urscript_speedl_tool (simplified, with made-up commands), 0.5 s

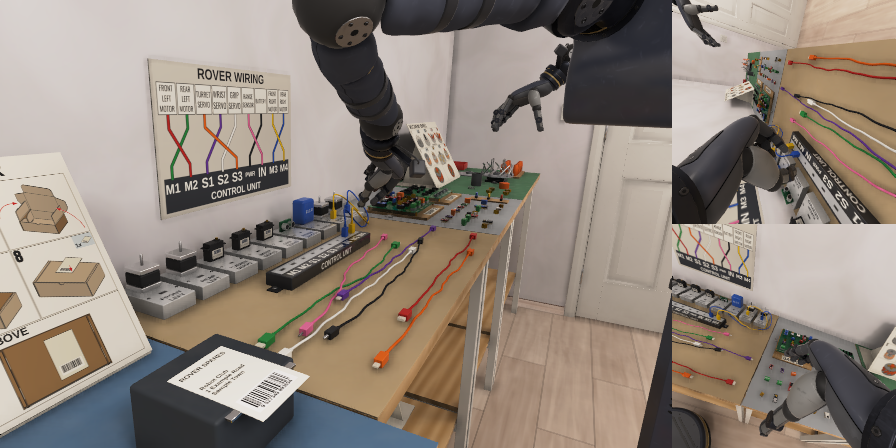R 492 46 1248, -19 94 -28, -84 0 55, 96, tips 15 -12 123, 21 106 124, 4 106 125, -13 107 122, -28 104 102. L 72 190 915, -43 82 38, -69 -2 -73, 12, tips 14 -28 125, 15 -66 125, 6 -43 74, -10 -40 66, -21 -39 59. Base. Camera 335, 0 25 97, 100 -2 0

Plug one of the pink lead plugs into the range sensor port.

right: speedl(in_tool([0.000, 0.000, 0.000, 0.00, 0.00, 0.00]), a=5)
right: rq_move(0)
right: set_thumb([0.000, 0.000, 0.000])
right: set_index([0.000, 0.000, 0.000])
right: set_middle([0.000, 0.000, 0.000])
right: set_ring([0.000, 0.000, 0.000])
right: set_little([0.000, 0.000, 0.000])
left: speedl(in_tool([0.028, 0.095, -0.023, 0.12, 0.24, 0.26]), a=5)
left: rq_move(225)
left: set_thumb([0.000, 0.000, 0.000])
left: set_index([0.000, 0.000, 0.000])
left: set_middle([0.000, 0.000, 0.000])
left: set_ring([0.000, 0.000, 0.000])
left: set_little([0.000, 0.000, 0.000])
set_base([0.000, 0.000, 0.000])
